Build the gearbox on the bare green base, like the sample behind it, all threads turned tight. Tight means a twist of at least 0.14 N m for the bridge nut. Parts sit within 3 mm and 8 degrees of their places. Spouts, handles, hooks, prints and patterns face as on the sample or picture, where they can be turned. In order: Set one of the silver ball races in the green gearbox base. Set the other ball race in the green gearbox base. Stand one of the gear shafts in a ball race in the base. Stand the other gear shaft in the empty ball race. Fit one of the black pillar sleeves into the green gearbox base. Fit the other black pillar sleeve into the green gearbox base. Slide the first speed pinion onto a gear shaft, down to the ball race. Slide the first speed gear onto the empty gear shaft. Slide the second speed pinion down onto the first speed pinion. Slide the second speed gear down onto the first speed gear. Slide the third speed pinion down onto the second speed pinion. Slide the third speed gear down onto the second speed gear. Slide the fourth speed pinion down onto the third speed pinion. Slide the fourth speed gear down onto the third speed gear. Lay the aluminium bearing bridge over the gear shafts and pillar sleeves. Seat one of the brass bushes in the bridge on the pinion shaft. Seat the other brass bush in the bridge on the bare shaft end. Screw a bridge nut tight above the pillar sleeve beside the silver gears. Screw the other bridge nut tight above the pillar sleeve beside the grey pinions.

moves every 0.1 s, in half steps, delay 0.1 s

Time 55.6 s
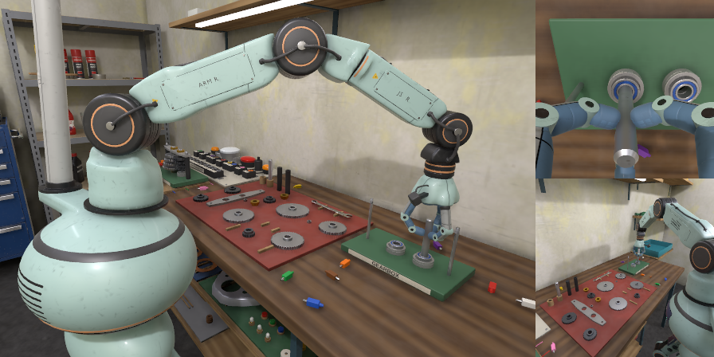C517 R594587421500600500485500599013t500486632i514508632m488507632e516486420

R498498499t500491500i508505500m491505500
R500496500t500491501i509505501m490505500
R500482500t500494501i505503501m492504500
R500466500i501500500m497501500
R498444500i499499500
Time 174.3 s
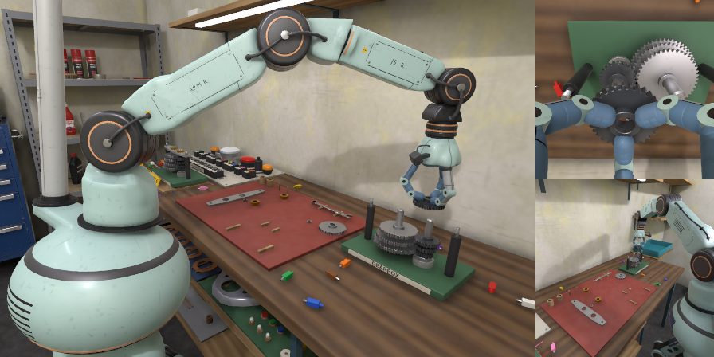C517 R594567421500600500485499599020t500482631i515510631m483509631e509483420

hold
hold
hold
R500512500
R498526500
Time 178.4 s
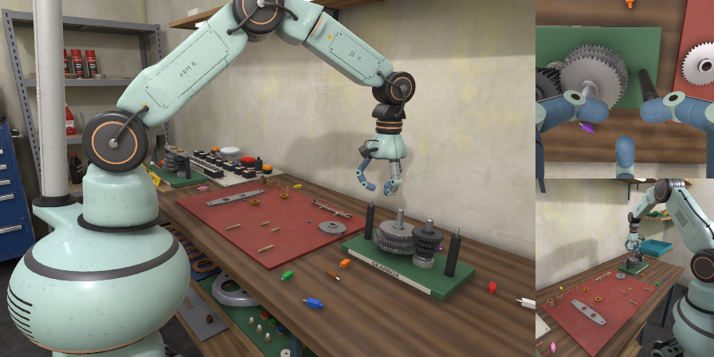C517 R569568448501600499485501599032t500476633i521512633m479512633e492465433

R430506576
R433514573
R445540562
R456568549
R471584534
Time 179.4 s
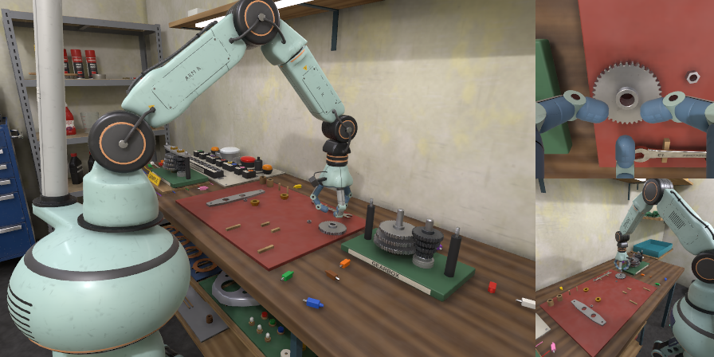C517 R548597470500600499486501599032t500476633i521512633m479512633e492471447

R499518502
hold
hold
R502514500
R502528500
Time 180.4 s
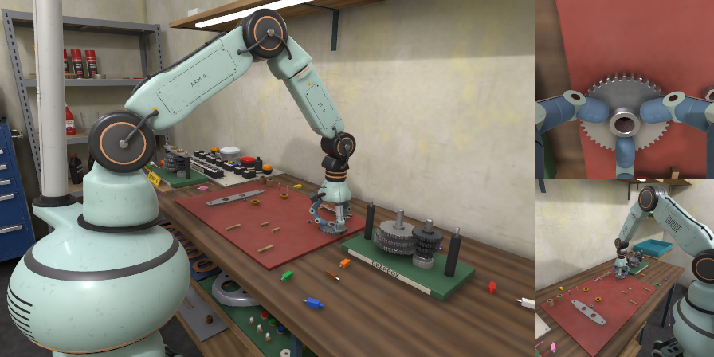C517 R549606471500600500485500599031t500476633i520512632m479512632e496476449

Rt500512500i490494500m510494500
hold
Rt500504497i494497496m506496496
Rt500512489i482490483m518489483
Rt500521479i472484467m528483467
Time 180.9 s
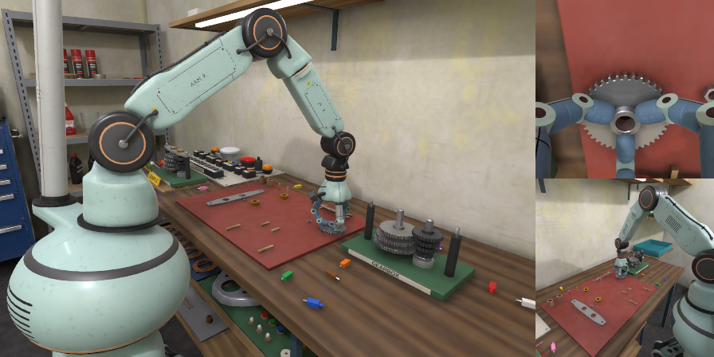C517 R549606471500600500485500599021t500481632i516509632m483510632e496476449

Rt500520484i475486475m526485474
Rt500517488i478487480m523486479
hold
hold
Rt500516487
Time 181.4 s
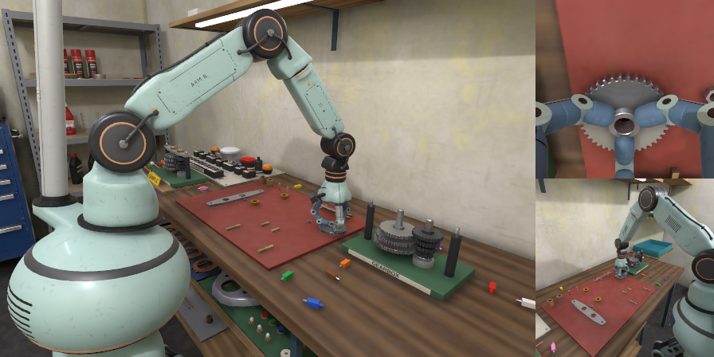C517 R549606471500600500485500599021t500482632i515510631m483509632e496476449

hold
hold
Rm525488479
hold
hold
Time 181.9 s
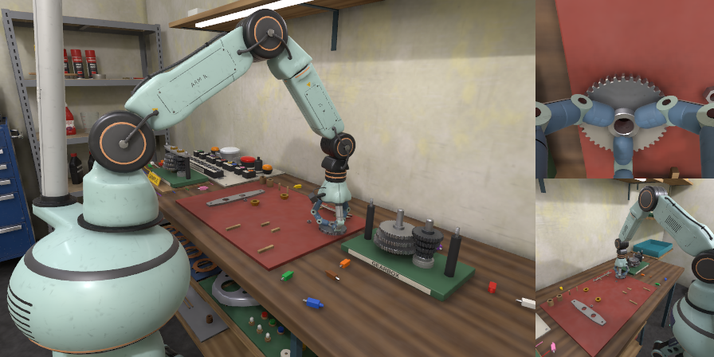C517 R549606471500600500485500599021t500482631i514510631m482508632e496476449

R500482500
R500462498
R501444496
R504428493t500518487i478484478m526488476
R510412489t500520484i476483474m529487472
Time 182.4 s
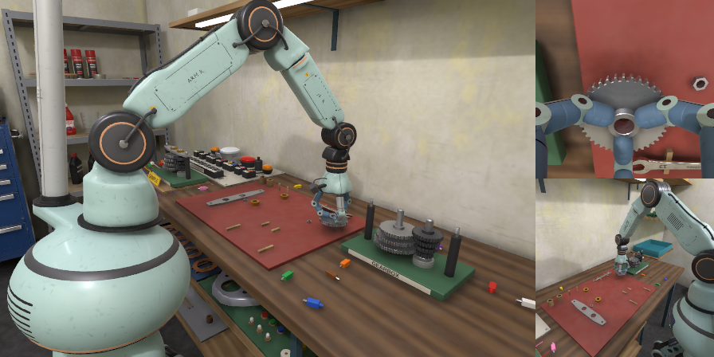C517 R550592470500600500485500599021t500482631i514510631m482509632e492470446

R513402487t500522482i474481470m531485468
R516400482t500523480i473481467m532485465
R521402477
R536418463
R551438447
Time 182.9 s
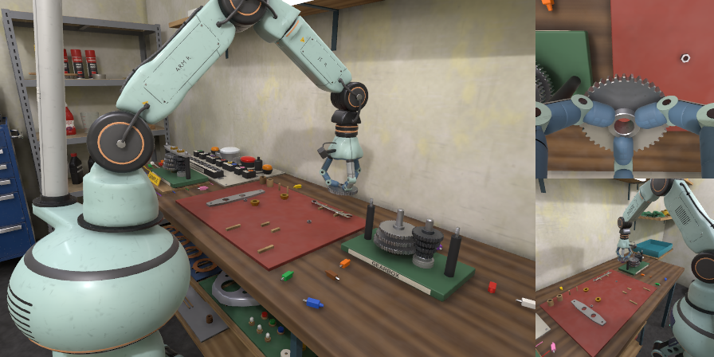C517 R557568462500600500485500599021t500482631i514510631m482509632e485460439

R564466433
R569490428
R571498426
R568498431
R560500439
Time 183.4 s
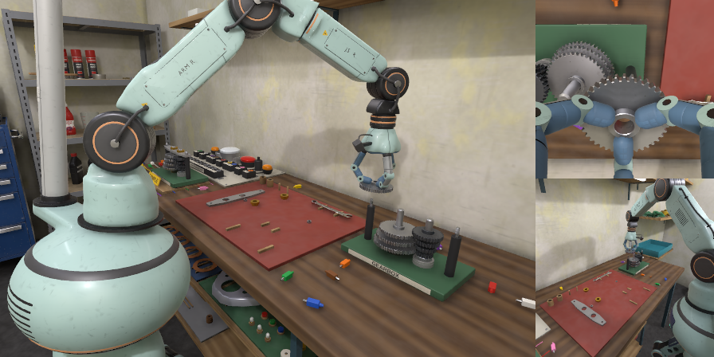C517 R576565443500600500485500599021t500482631i514510631m482509632e495467431

R549502447
R536504461i473479467m533486465
R525504474
R512502489
hold
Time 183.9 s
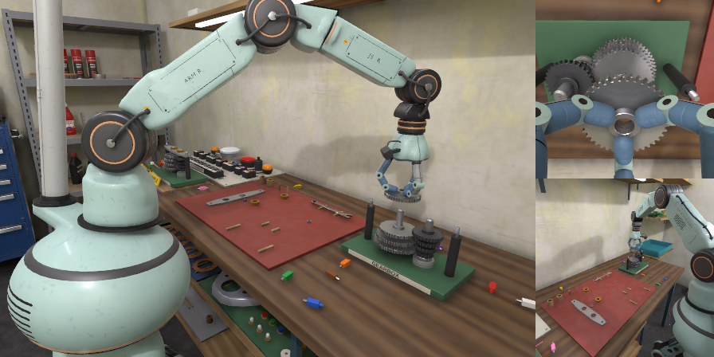C517 R583566435500600500485500599021t500482631i515510631m483509632e501473427

R500498500
hold
R500502500
R498514500
R498526500
R500530500
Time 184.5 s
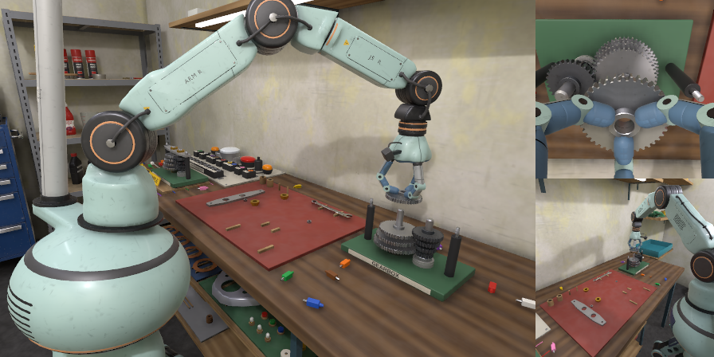C517 R583570435500600500485500599021t500482631i515510631m483509632e502474427

R500528500
R500522500
R498516500
R498508500
R500502500
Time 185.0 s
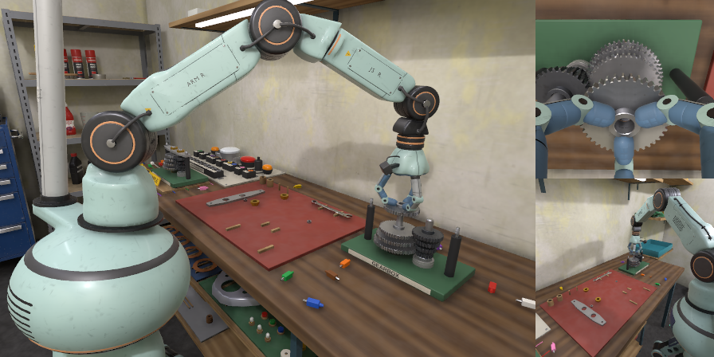C517 R583576435500600500485500599021t500482631i515510631m483509632e504476427

hold
hold
R500510500
R500524498
R498532499
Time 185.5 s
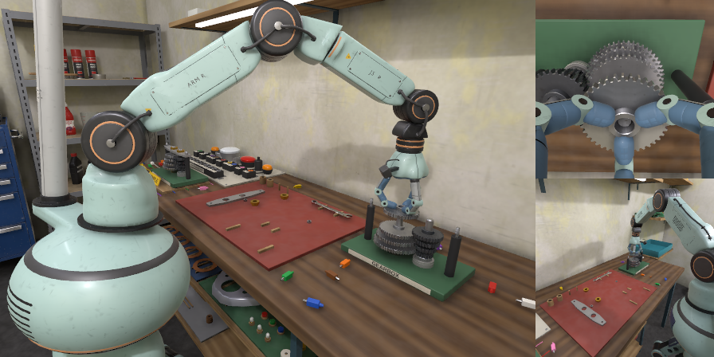C517 R583579435500600500485500599021t500482631i515510631m483509632e504477427

R498534500
R498528500i473478467m533487465
R500518500
R500508500
hold
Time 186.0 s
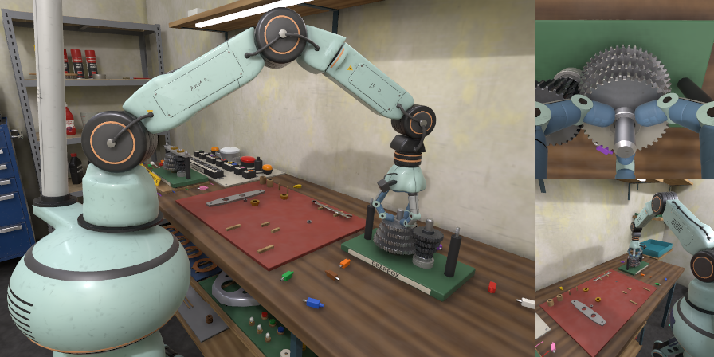C517 R583585435500600500485500599021t500482632i516509632m484510631e506480428

hold
Rt500513491i482487485m519491485
R500500500t500499500i499500500m501500500
Rt500498500i501501500m498501500
R500500500t500496500i503502500m496502500
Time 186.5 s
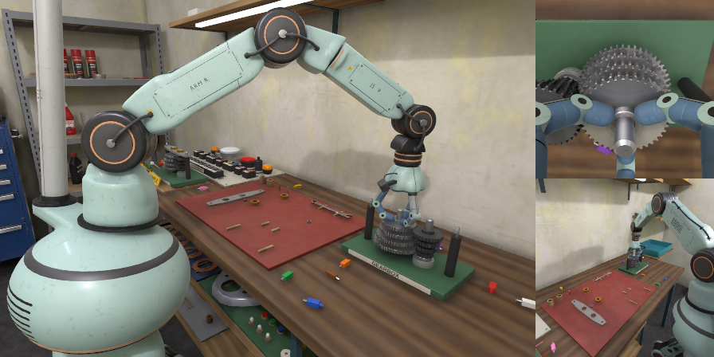C517 R583585435500600500485500599024t500480632i517509632m483511632e506480428

R500498500t500490500i509505500m491505500
R500496500t500482504i517510506m483509507
R500482500t500487505i513508506m487506506
R498464499t500493504
R500442500i502502502
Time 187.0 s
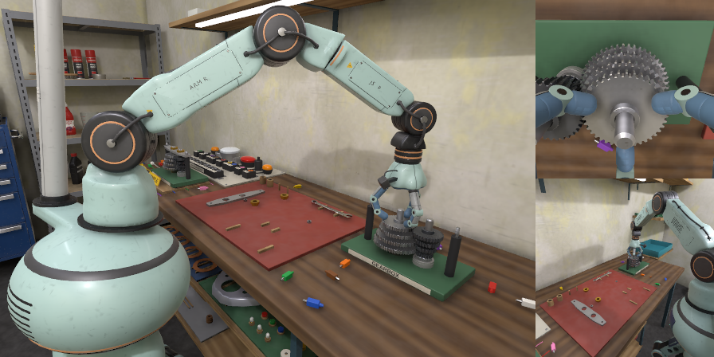C517 R582579435500600500485500599057t500464637i532518638m468518638e505478427

R495430503500502500500
R476432522500514500500i499500500
R453448544502526500500
R434470561502534500500t500499501
R428490568502536500500
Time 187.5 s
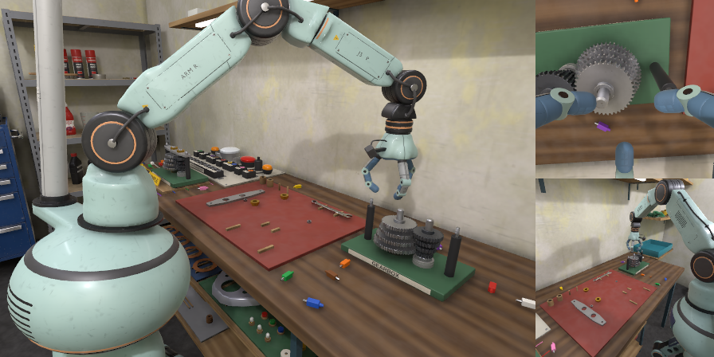C517 R573566443501600501502499600057t500464637i532518638m468518638e494466431

R426500571502538500500
R426502571502538500500
R426504569502538500500
R424508571504538501500
R426516571504538501500
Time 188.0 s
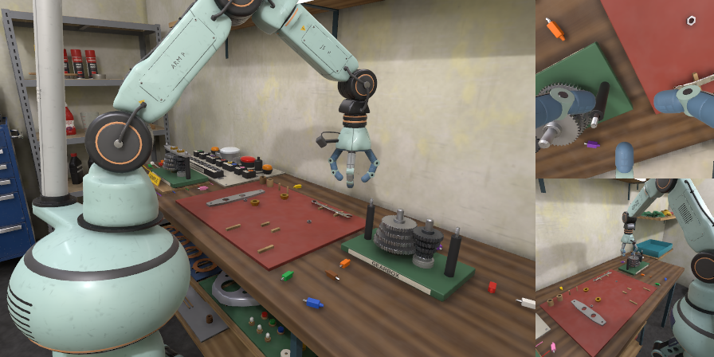C517 R551567465503600502540497591057t500463638i532518638m468518638e481456438

R428522568504538501500
R426526569504538499500
R428526568502538500500
R428526568504536501500
R428528568504538501500
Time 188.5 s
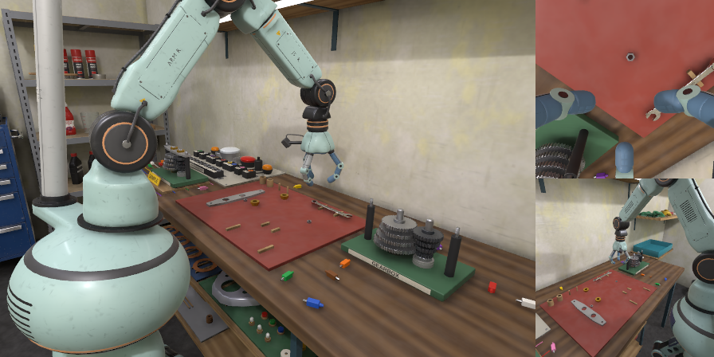C517 R531574484505600503570495571057t500463638i532518638m468518638e473454445

R428528568504538501500
R428526568504538501500
R428526568504538501500
R428526568504538501500
R430528568504538501500
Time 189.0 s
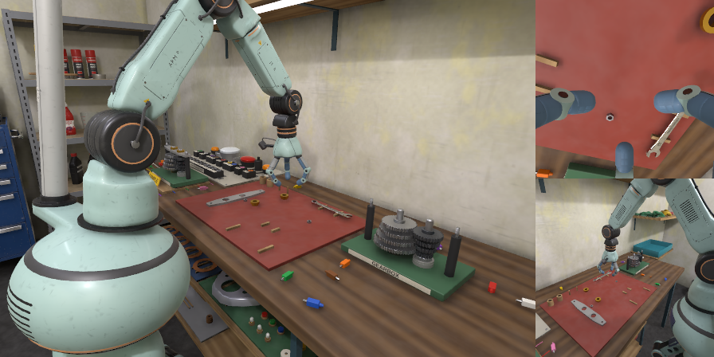C517 R511581502506600504591493542057t500463638i532518638m468518638e466455454

R428528568506538501500
R430526568506538501500
R427526566504538501500
R428528568504538501500
R430526568506538501500
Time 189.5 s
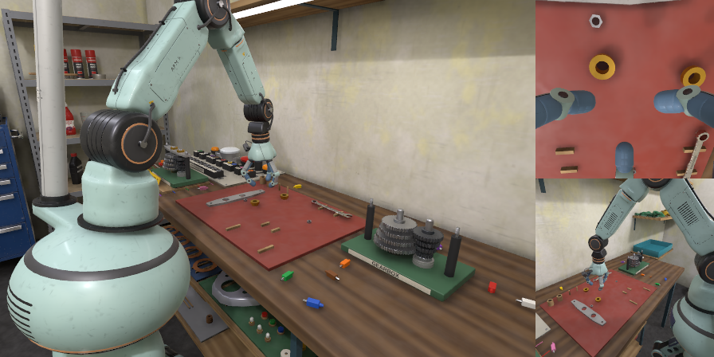C517 R491589521508600505599492507057t500463638i532518638m468518638e460459466

R430526568506538501500
R431528564507538503500
R443532555507538503500
R460534538506536501500
R478536522504532501500
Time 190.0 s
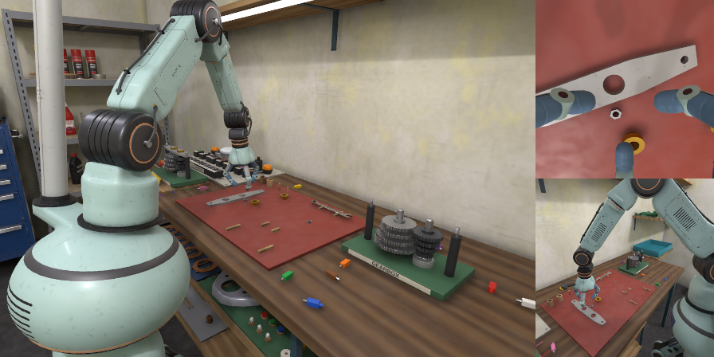C517 R476596534509599507597493475057t500463638i532518638m468518638e454466477

R492532508504526501500
R498520500502516501500
R500506498
hold
hold
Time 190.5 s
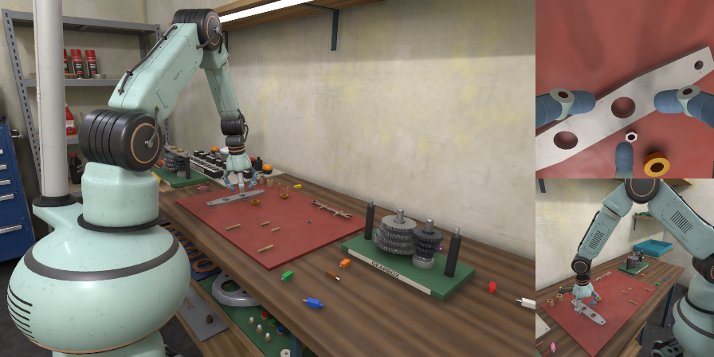C517 R475601535509599507593494463057t500463638i532518638m468518638e454469479

R502512501
R502526501502500500500
R502530501
R500526500
R500518500m499501502
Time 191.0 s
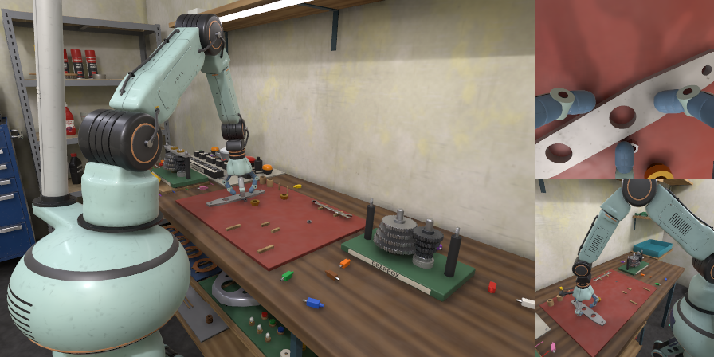C517 R475605536510599508593494463055t500463638i532519637m471517635e455472482

R500514500500500500500
Ri500499501
Rt500500501
Rt500503499i494495496m505497495
Rt500509497i497497499m502499499
Rt500507497i491494497m508496497
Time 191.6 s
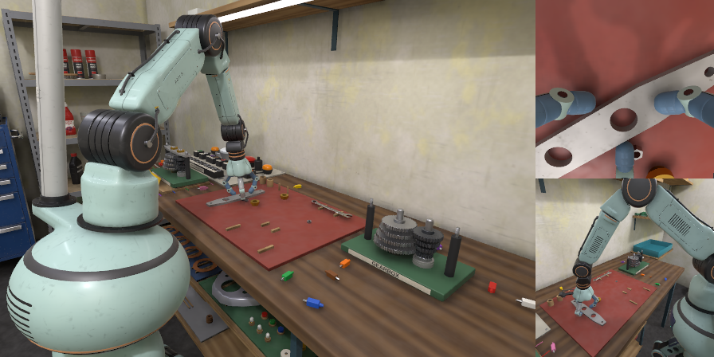C517 R475606536510599508593494463051t500465636i529516635m471517635e455473482

Rt500510497i489494496m511493496
Rt500508497i488493496m513492495
Rt500508496i490495494m512492492
Rt500509493i494496494m511491491
Rt500510493i496498496m511490491
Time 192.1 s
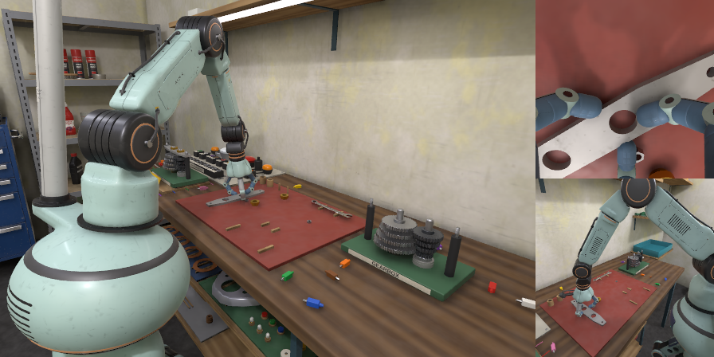C517 R475607536510599508592494462036t500469634i516509628m476518634e455473482

Ri499499499
Rt500510495m507487494
hold
R500498500
R500492500m506485493
R500484500
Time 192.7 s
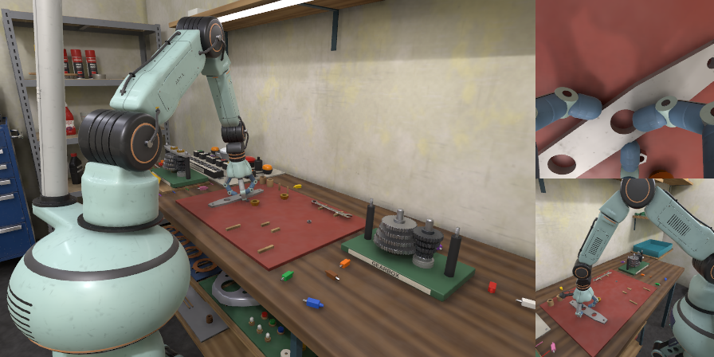C517 R476607536510599508593494463035t500470633i514508627m478519633e455473482

R500478500
R500474500
R501462498500498500500
R508450490500494500500
R528444473500486500500
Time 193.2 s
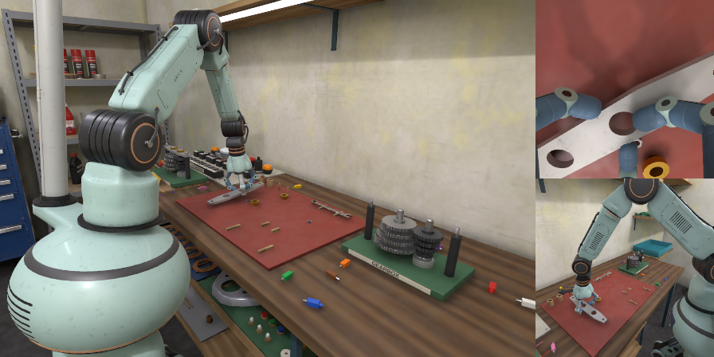C517 R476599535510599508593494464035t500469633i514508627m476518633e454467477

R549446454498476500500m507485493
R562454442498472500500
R571462434498470500500
R574468431498470499500
R576466429498470499500
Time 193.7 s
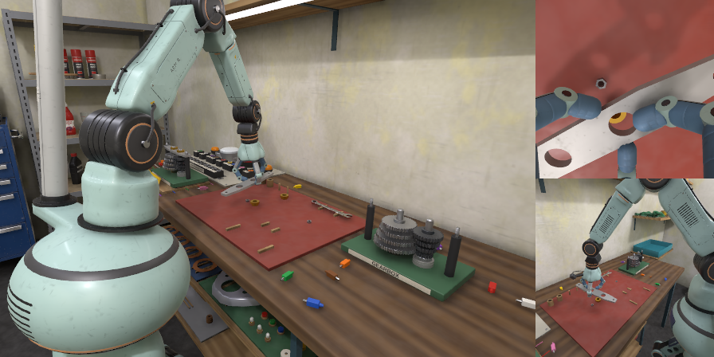C517 R491587521508599510599494487036t500469633i514508627m475517633e460457463

R575466427498472499500
R574468429498472499500
R576468429498470500500
R576466431498470500500
R576466431498470499500
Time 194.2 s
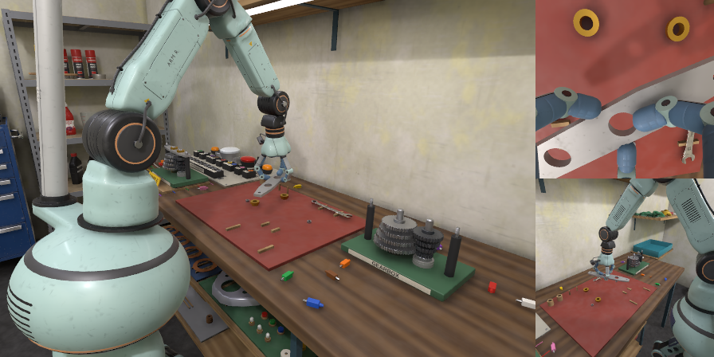C517 R512578502505599511599493514036t500469633i514508627m474517633e466452451

R574468431498470499500m507485493
R576466429498470499500
R576466429496470499500
R574470431496470499500
R576474431498472499500
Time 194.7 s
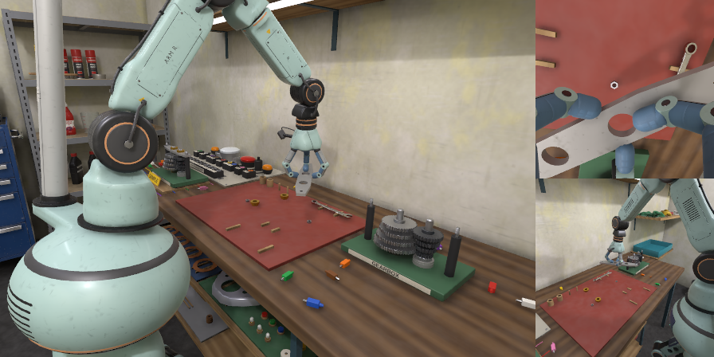C517 R535568481502599511590493544037t500469633i514508627m472516633e472452442

R578480428498472500500
R577488426498470500500
R578494428498470499500
R578498428496472499500
R579500426496472499500
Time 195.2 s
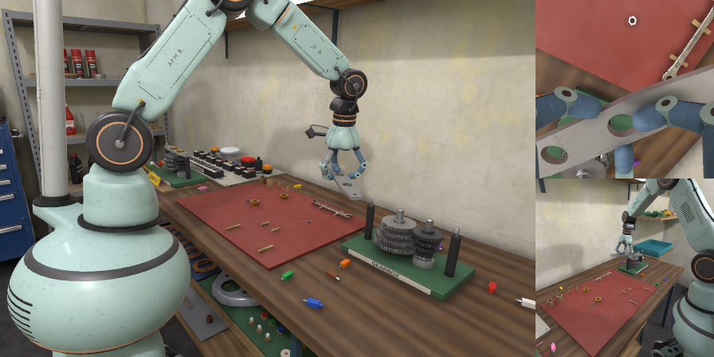C517 R557565461499600510574494567037t500469633i514508627m472516633e484458435

R580500428498472499500
R580500428498470499500
R576500431498470499500
R566502439498472500500
R556506448498472500500
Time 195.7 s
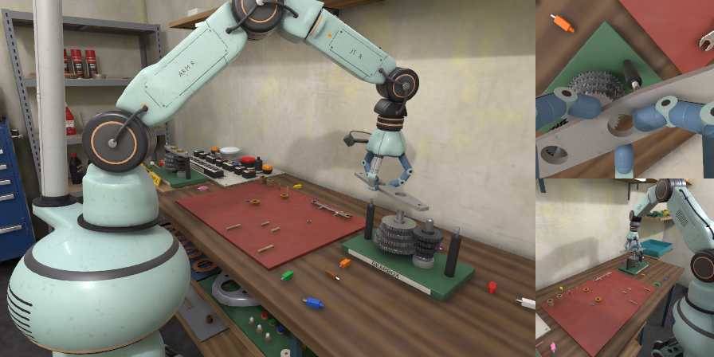C517 R577565442496600508553495585037t500469633i514508627m472516633e499470428

R539512464498472499500
R524514478498474499500
R510508491498484499500
R503502497
hold
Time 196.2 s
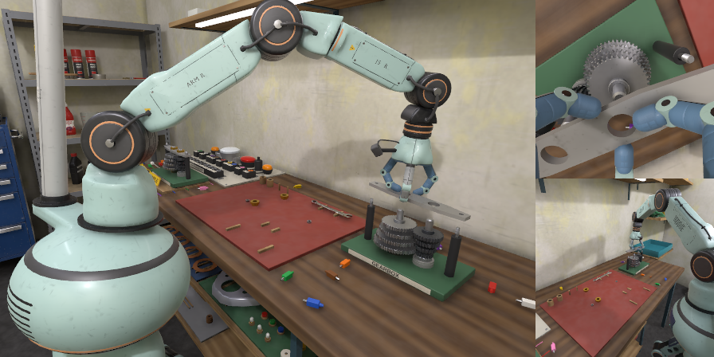C517 R584568436495600506537496593037t500469633i514508627m472515633e504477425

hold
R496512501498496499500
R494524499497494497500
R494528499497494497500
R494524499497494497500m510487493
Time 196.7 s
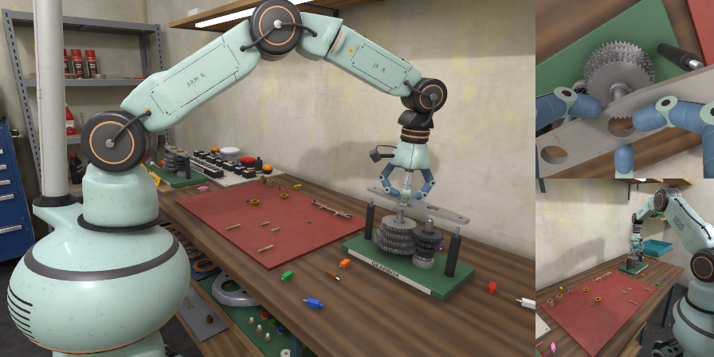C517 R583572436497600504533497594037t500469633i514508627m472515633e504476426

R496514499497496497500
R498504499
hold
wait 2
R500500500500500502500
R500504500
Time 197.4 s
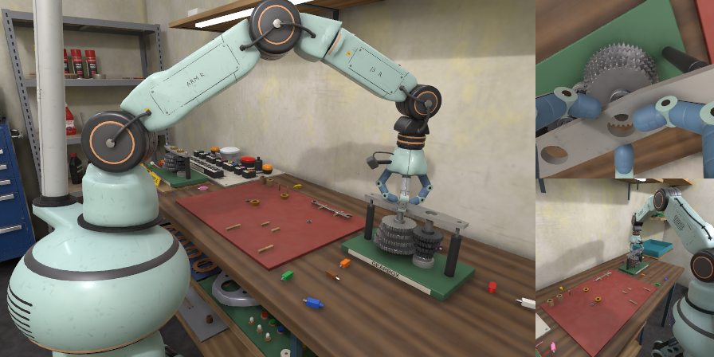C517 R582574436497600503532498595037t500469633i514508627m472516633e504476426

R500510500
R500514500
hold
R500502500
hold
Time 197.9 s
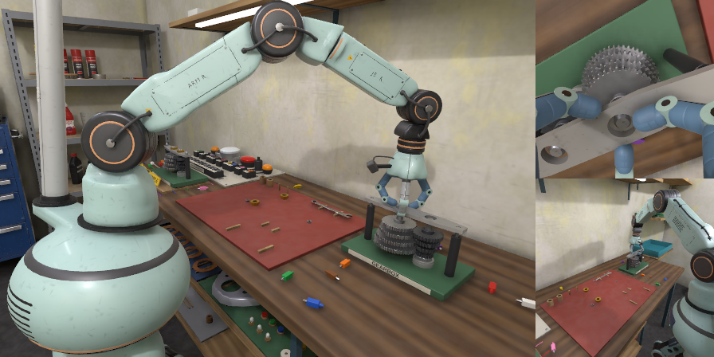C517 R582577435497600503532498595037t500469633i514508627m472516633e505477426

hold
R500506500
R500514500
R500520500500502498500
R500518500
R500510500
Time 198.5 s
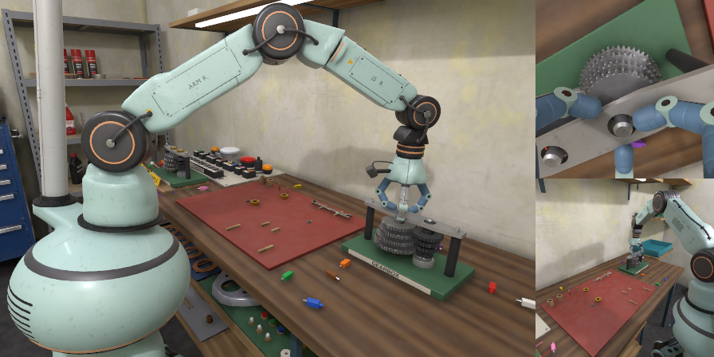C517 R582581435498600503532498595037t500469633i514508627m472516633e505479427

hold
hold
Rt500506497m506494497
R500500500t500501500m501500500
R500498500t500498503i502501500m498501503
Rt500495506i504502501m496502506
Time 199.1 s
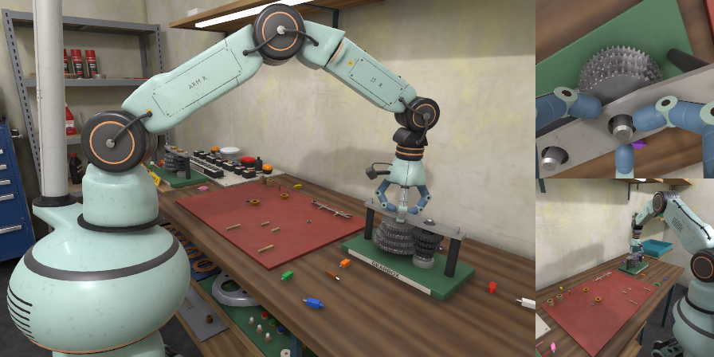C517 R582580436498600503533498595038t500469634i515508627m472516634e505479427

R500498500t500496505i504503500m496502506
R500496500t500497503i506503501m498501503
R498482500t500500499i510506508m500500499
R496468501i511506509
R489452507500498500500t500500499i509506508
